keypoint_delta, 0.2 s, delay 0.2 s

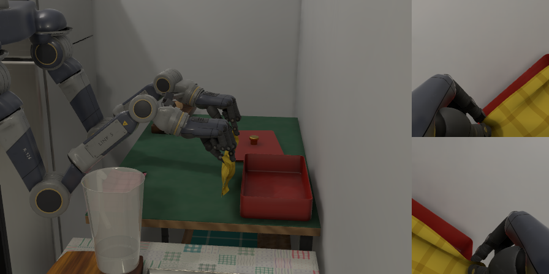R 61 451 1161, 50 86 -5, 86 -51 -9, 0, tips 15 35 125, 17 49 125, 6 45 63, -10 43 56, -22 42 51. L 80 450 1357, 48 86 -17, -81 51 30, 0, tips 13 -39 126, 17 -52 126, 6 -45 63, -10 -43 56, -22 -42 51. Base. Camera 590, 0 32 95, 100 0 0

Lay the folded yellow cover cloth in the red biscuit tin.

R556533499487506494495503490t501513496i502488495m500500500r500500500l500500500 L557534498490504497490505494t503482494i503515494m500500500r500500500l500500500 B500500500
